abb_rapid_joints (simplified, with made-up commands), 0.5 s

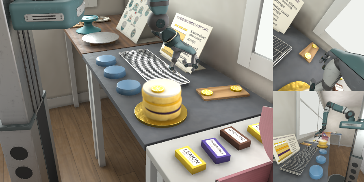R joints -5 57 121 -34 0, 526 59 1010, 0 0 -100, 100 10 -1, 39, tips 15 9 115, 15 84 116, 6 43 74. Torso joints 936. Camera 269 -979 1469, 6 89 -46, 100 -7 -1
MoveAbsJ [-5.4,57.2,120.5,-34.4,-0.3], v10, fine, tool0;
g_MoveTo 39.5;
Set_thumb [14.8,9.3,114.9];
Set_index [14.9,84.2,116.5];
Set_middle [6.3,43.3,74.3];
Set_torso [935.7];

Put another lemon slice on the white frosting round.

MoveAbsJ [-8.8,72.2,94.9,-24.1,0.1], v300, fine, tool0;
g_MoveTo 39.3;
Set_thumb [14.7,9.2,114.9];
Set_index [15.0,84.2,116.5];
Set_middle [6.3,43.3,74.4];
